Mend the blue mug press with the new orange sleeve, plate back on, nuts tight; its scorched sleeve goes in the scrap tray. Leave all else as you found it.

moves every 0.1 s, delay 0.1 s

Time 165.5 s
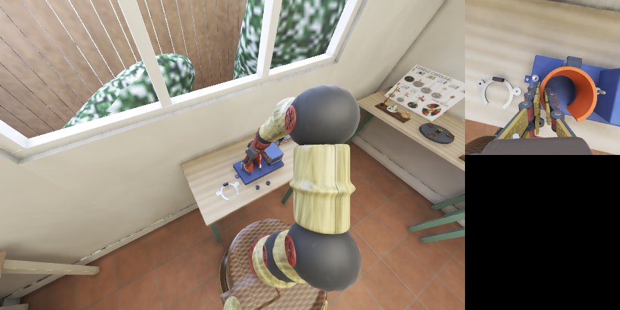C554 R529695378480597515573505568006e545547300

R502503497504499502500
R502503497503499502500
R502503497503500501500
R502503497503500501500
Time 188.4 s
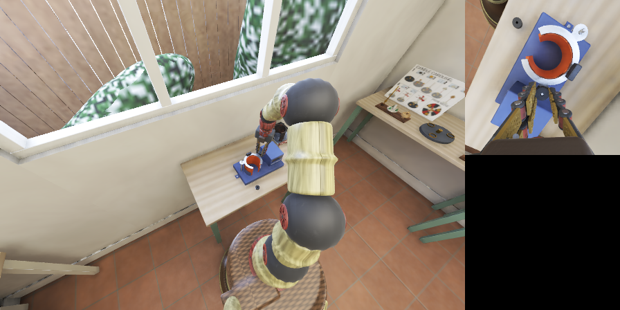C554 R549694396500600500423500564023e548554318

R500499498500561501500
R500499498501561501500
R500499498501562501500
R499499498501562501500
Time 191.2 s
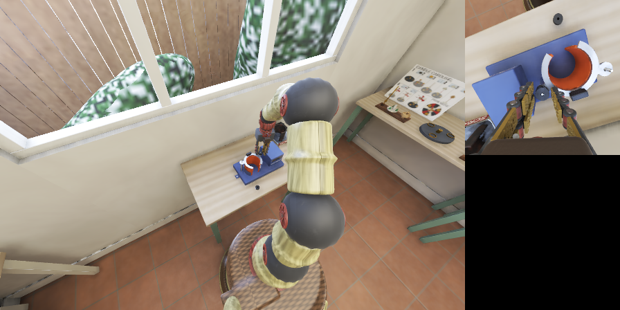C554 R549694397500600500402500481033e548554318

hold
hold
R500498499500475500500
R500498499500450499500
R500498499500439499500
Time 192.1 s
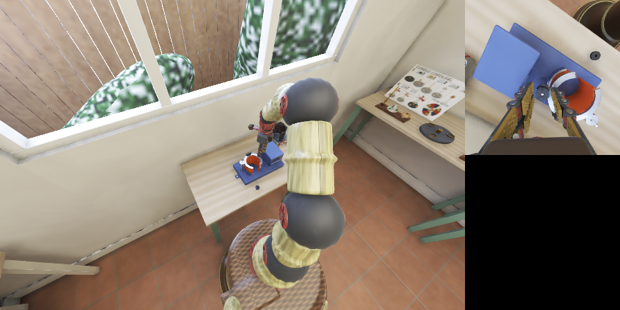C554 R549694396500600500465500406033e548554318

R500498499500439499500
R499499499500439499500
R500498499500438500500
R500498498500438499500
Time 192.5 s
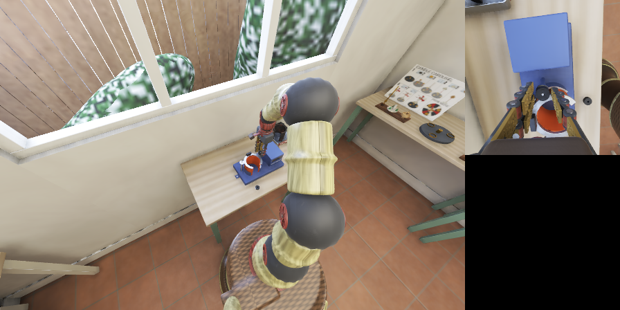C554 R549694397500600500551500414033e548554318

R500498498500439499500
R499499498500439499500
R500499499500439499500
R500498499500438499500
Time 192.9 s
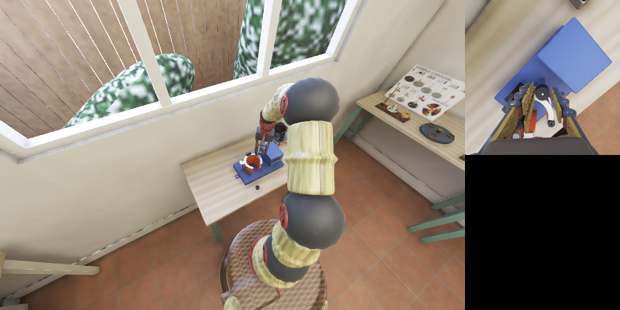C554 R549694396500600500599500487033e548554318

R500498499499438499500
R500498499499439499500
R500499499500439499500
R500498499500438500500
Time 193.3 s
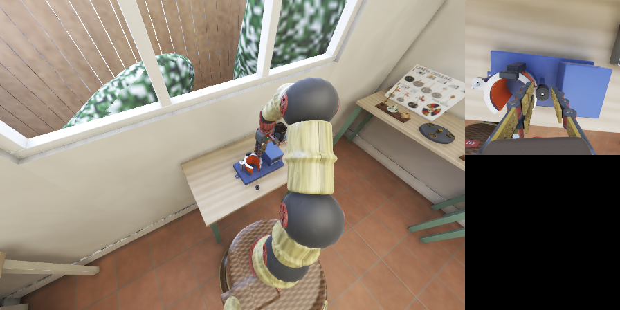C554 R549694396500600500564500577033e548554319

R499498498500438500500
R499498499500439500500
R500499499501439499500
R500499499501438499500
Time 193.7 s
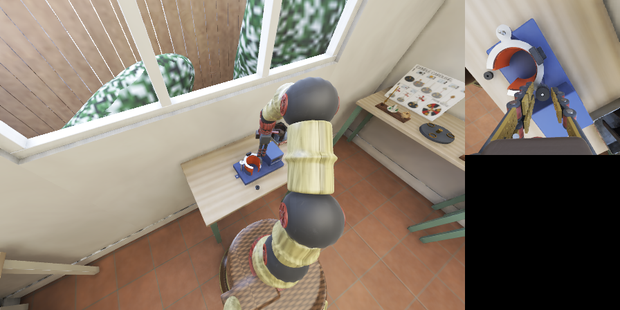C554 R549694396500600500491500600033e548554319

R499498498500439499500
R499498498500444499500
R500498499500450500485
R500498499500464500500
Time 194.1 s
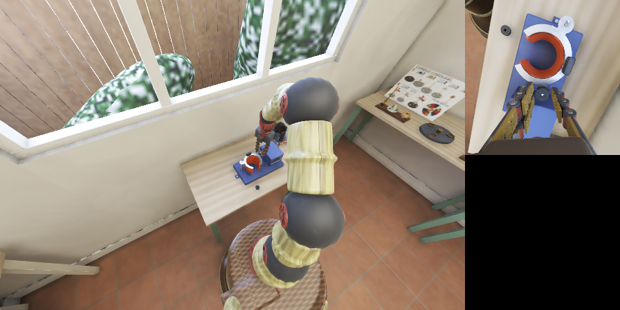C554 R549694396500600500418500557033e548554318

R500498499500479500500
R500499499500491500500
R500499499500497500500
hold
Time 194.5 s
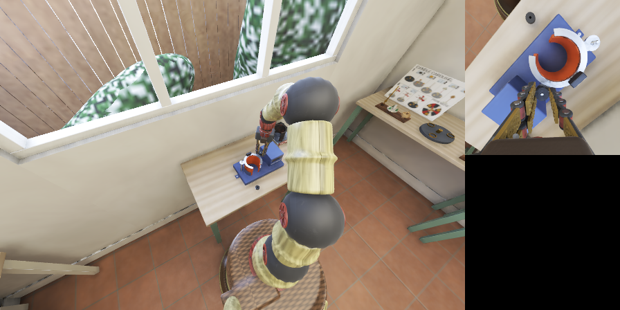C554 R549694396500600500403500524024e548554319

hold
hold
hold
R500498498500525500500
R500498498500550500500
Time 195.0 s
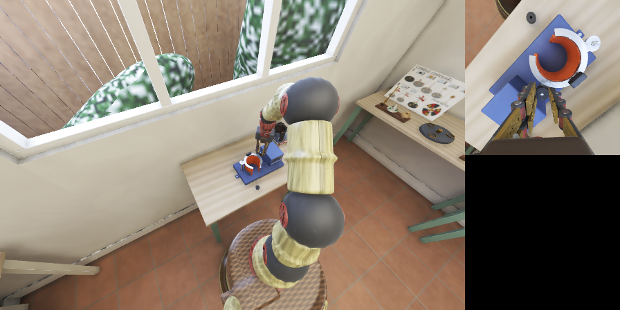C554 R549694397500600500403500523023e548554319

R500499498500561500500
R500499498500561501500
R500499498500561501500
R500499498500562501500
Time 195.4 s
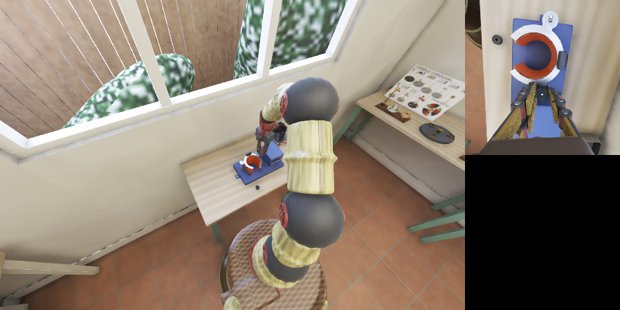C554 R549694396500600500449500586023e548554318

R499499498501562501500
R499499498501562501500
R499499498500562501500
R499499499500561501500
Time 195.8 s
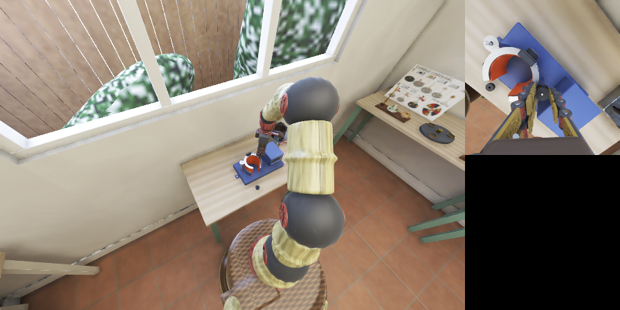C554 R549694396500600500545500589023e548554319

R499499499500561501500
R499499499500562501500
R499499499500562501500
R499499499501561501500
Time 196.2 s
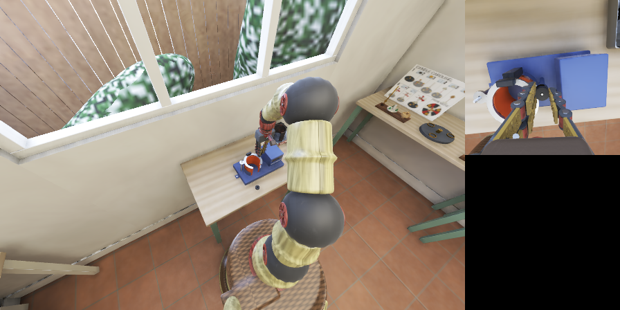C554 R549694396501600500598499520023e547554319

R499499499501561501500
R499499499501562501500
R499499500501562501500
R499499500501562501500
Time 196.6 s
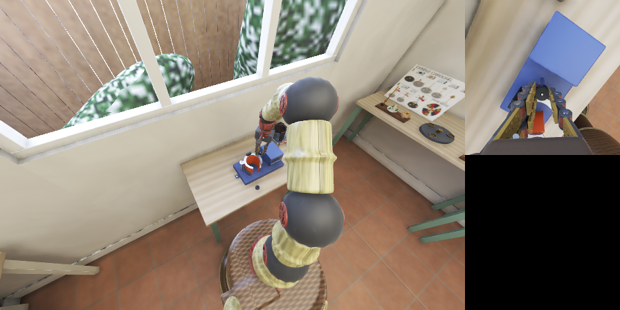C554 R549694396501600500584499445023e547554319

R499499500501562501500
R500499500502561501500
R500499500502561501500
R500499500502562501500
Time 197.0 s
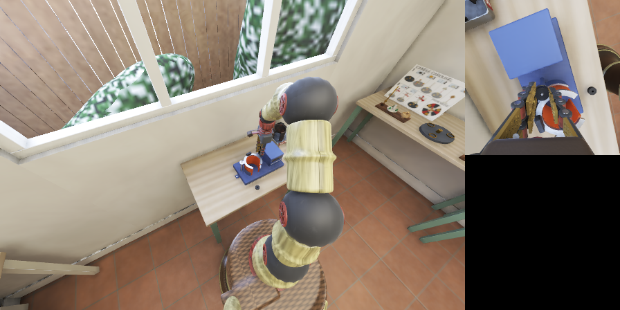C554 R549694396500600499498499400023e548554319

R500499500501562500500
R500499499501561500500
R500499499501557500500
R500499499501550500510
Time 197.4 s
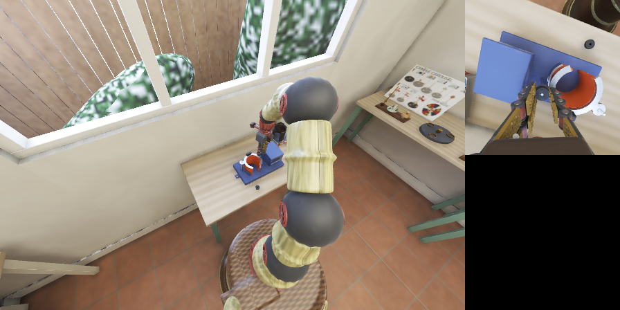C554 R549694396500600500421500438023e548554319

R500499499501535500500
R500499499501521500500
R500499499500510500500
hold
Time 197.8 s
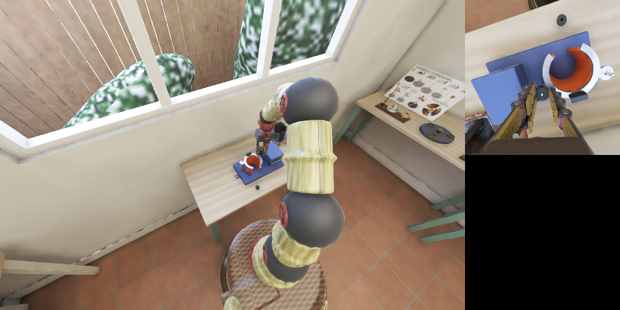C554 R549695397500600500402500479024e548554319

R500498499
hold
hold
hold
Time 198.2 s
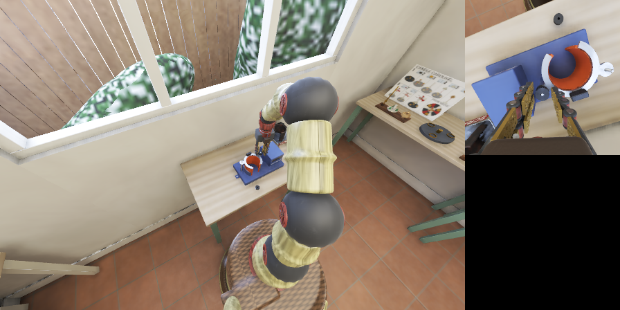C554 R549695396500600500402500480033e548554319

hold
R500499499500475500500
R500498499500450500500
R500498499500439500500
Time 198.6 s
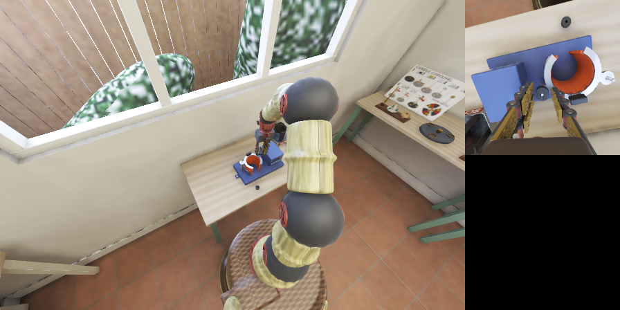C554 R549695396500600500409500458033e548554319

R500498499500439499500
R500499498500439499500
R499498498500439500500
R500498499500438500500
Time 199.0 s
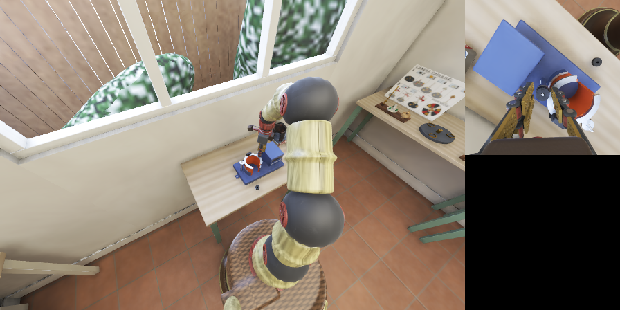C554 R549695396500600500476500403033e548554319

R500498499500438499500
R500499499500439499500
R499498499500439499500
R500498499500438500500
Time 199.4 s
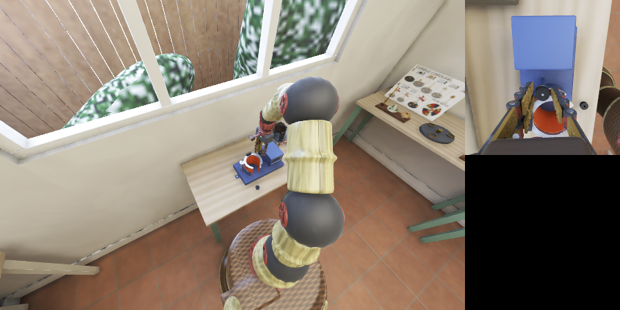C554 R549695396500600500569500428033e548554319

R500498498500438500500
R500499498500439499500
R500498499500439499500
R499498499500438499500
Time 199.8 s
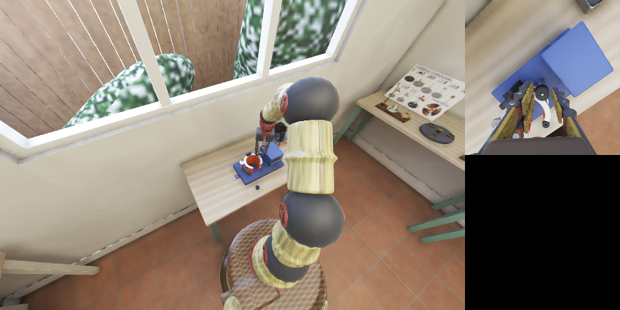C554 R549695396500600500600500498033e548554319

R500498499500438499500
R500499499500439499500
R500498499500439499500
R499498499500438499500
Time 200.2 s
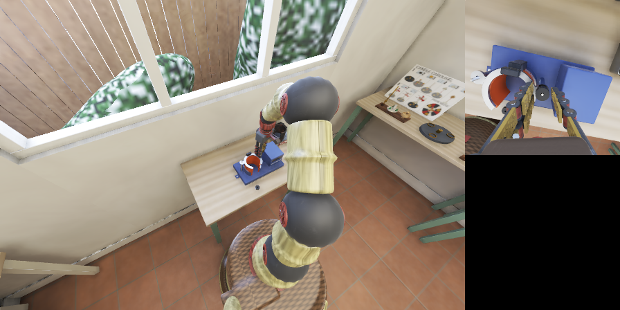C554 R549695396500600500564500577033e548554319

R499498499500438499500
R500499498500439499500
R500499498500439500500
R500498499500438500500
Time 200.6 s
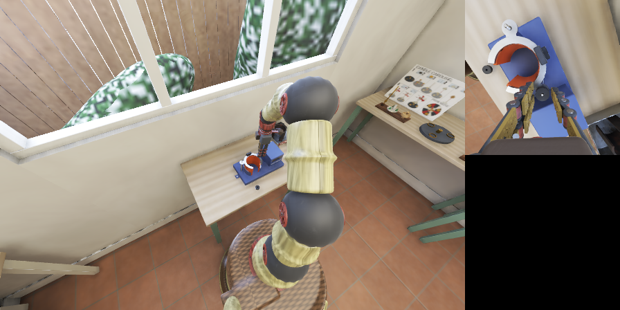C554 R549695396500600500469500595033e548554319

R500498499500439499500
R500498499500444499500
R499498499500451499485
R499498499500464500500
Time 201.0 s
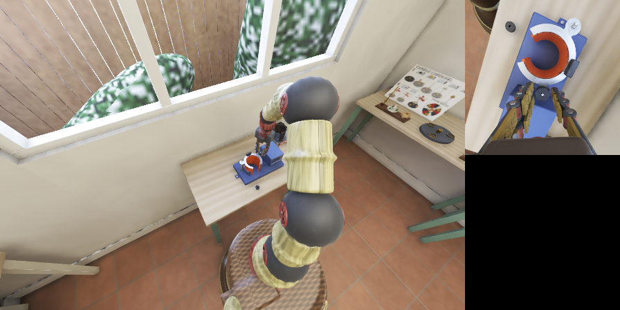C554 R549694397500600500410500543033e548554319

R500499498500478500500
R500499498500490500500
hold
hold
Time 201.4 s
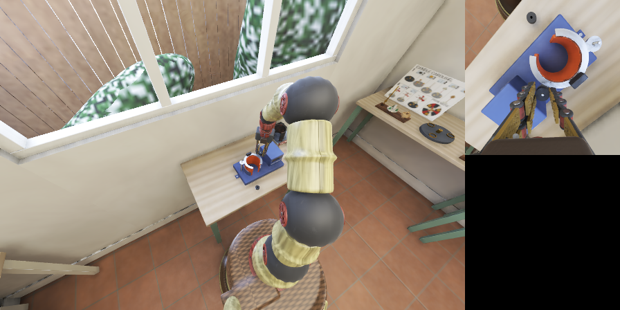C554 R549695396500600500403500523024e548554319

hold
hold
hold
R500498499500525500500
R500498499500550500500
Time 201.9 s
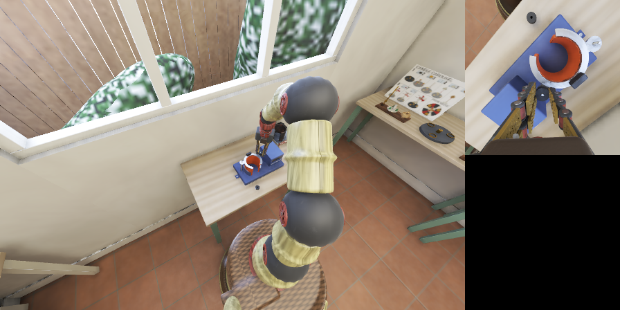C554 R549695396500600500403500523023e548554319

R500498499501561501500
R500498499501561501500
R500498499501562501500
R500498499500562501500
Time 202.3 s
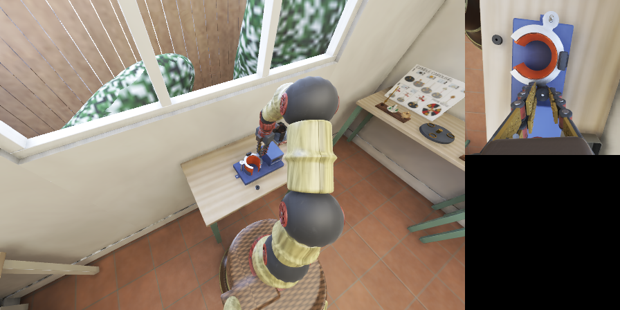C554 R549695396500600500448500586023e548554319

R500498499500562501500
R500498499501561501500
R500497499501561501500
R500497499501562501500
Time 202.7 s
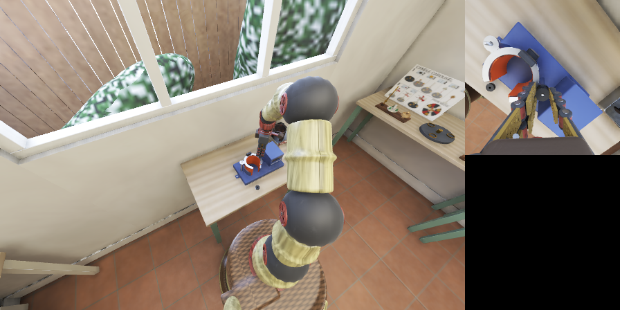C554 R549695396500600500535500594023e548554319

R500497499501562501500
R500497499501561501500
R500497499500561501500
R500497499500562501500
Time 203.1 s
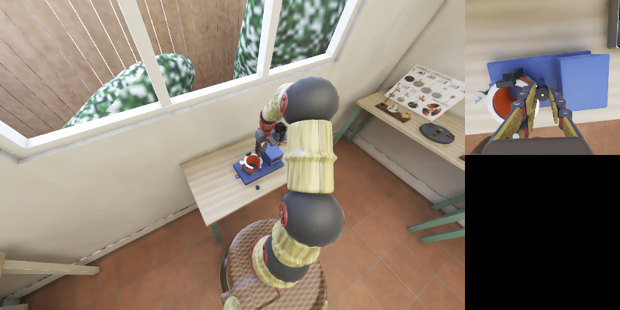C554 R549695396500600500595500531023e548554319

R500497499500562501500
R500497499500562501500
R500497499501562501500
R500497499501561501500
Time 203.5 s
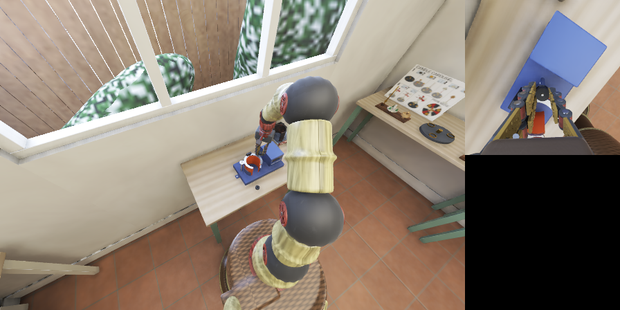C554 R549695396500600500584500445023e548554319

R499497499501561501500
R499497499501562501500
R499497499501562501500
R500497499501562501500
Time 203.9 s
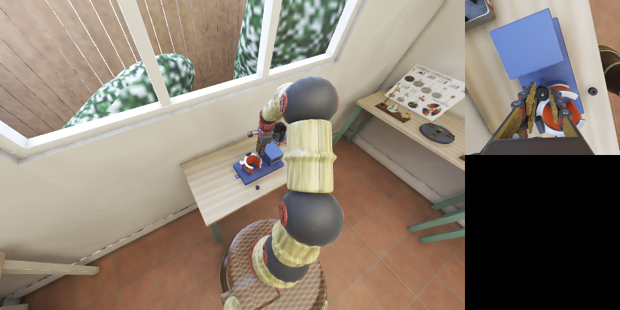C554 R549695396500600500509500400023e548554319

R500497499501561501500
R500497499501560501500
R499497499501557500500
R499497499501550500510
